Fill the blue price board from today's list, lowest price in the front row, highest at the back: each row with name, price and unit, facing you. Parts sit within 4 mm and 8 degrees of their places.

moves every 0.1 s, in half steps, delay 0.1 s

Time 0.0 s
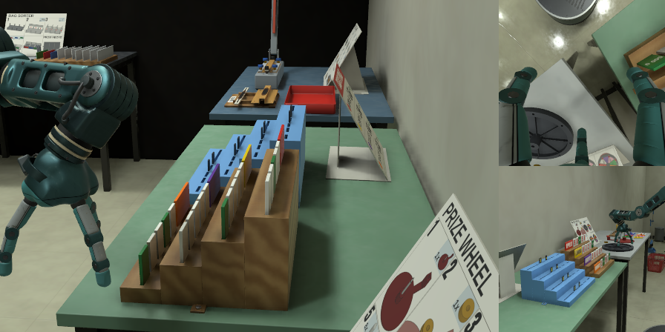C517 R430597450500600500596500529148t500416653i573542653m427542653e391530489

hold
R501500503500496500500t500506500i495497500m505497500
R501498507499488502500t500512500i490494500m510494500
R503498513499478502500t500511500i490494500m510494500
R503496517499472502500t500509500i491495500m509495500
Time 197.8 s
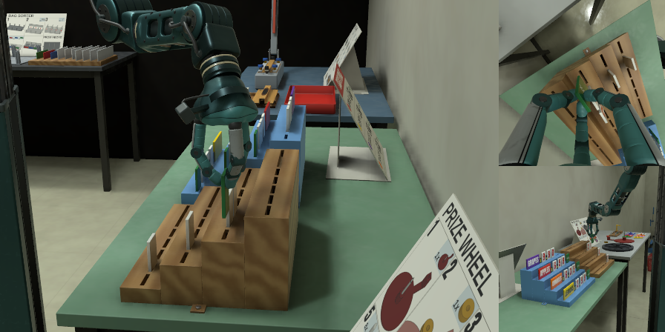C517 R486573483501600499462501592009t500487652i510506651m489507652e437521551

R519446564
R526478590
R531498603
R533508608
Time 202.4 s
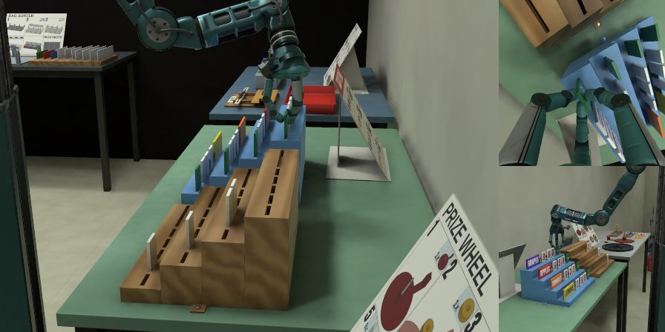C517 R517580595500600500462500592012t500485652i512507651m487507652e446531602

R500486500t500491500i509505500m492505500
R500472500t500486501i513507501m488507501
R491456500t500482501i517510501m484509501
R476448499t500485501i515508501m486508501
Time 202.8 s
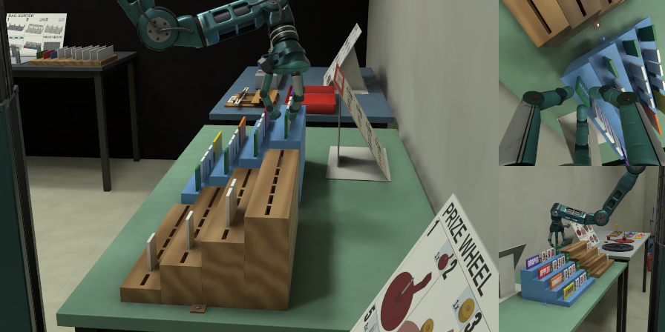C517 R517575595501600500462500592039t500471652i524514652m476514652e446531602

R446454495
R419470492m495503500
R399490491t500498500
R394506493
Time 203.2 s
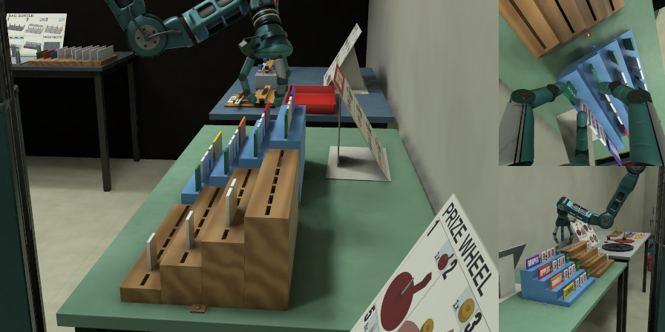C517 R502568594501600500462500592060t500462653i533519652m467519653e435536601

R393512495
R394512498
R394512500
R394514500
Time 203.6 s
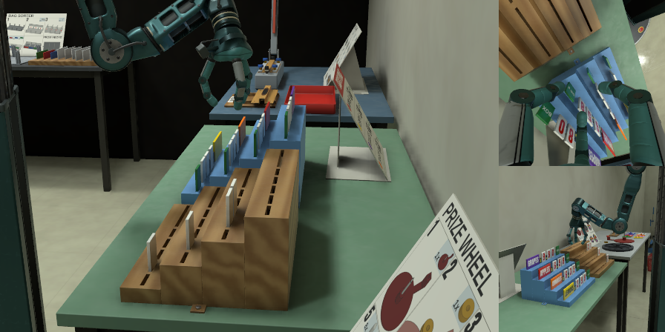C517 R480570593501600500462500592061t500461653i533519652m467519653e415542598

R396512501
R401512501
R413510503
R425510502
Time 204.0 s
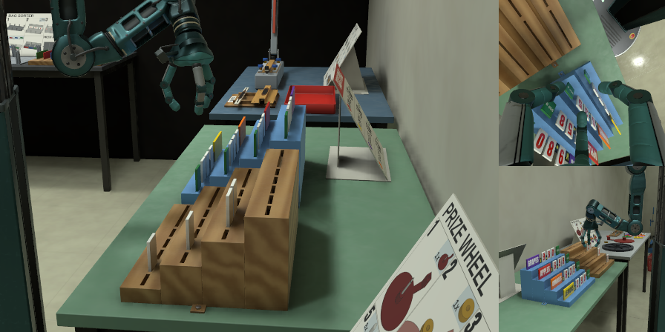C517 R460573594501600500462500592061t500461653i533519652m467519653e395543594

R441508502
R457508501
R477506502
hold
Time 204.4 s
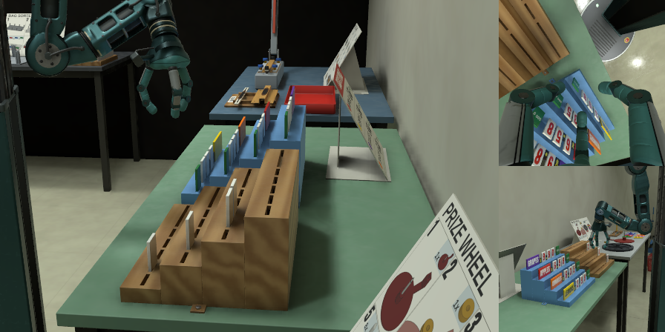C517 R450574594501600500462500592061t500461653i533519652m467519653e385542591

R500500500
hold
hold
hold
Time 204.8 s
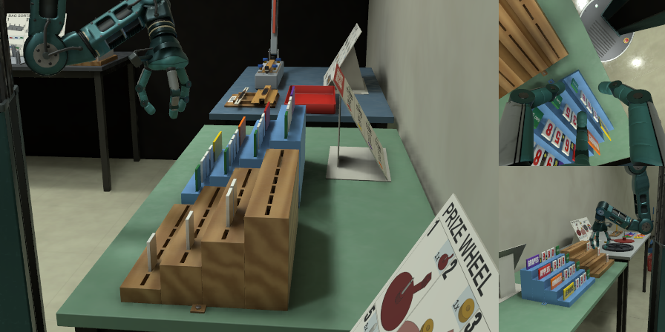C517 R450574594501600500462500592061t500461653i533519652m467519653e385542591

hold
hold
hold
hold
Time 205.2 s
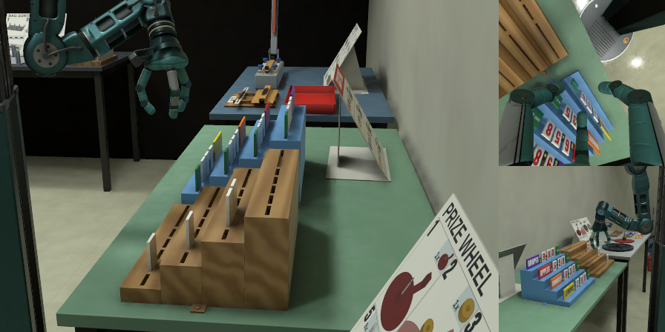C517 R450574594501600500462500592061t500461653i533519652m467519653e385542591

hold
hold
hold
hold
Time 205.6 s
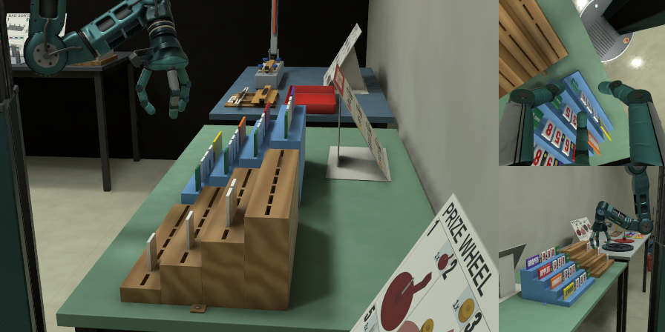C517 R450574594500600500462500592061t500461653i533519652m467519653e385542591

done
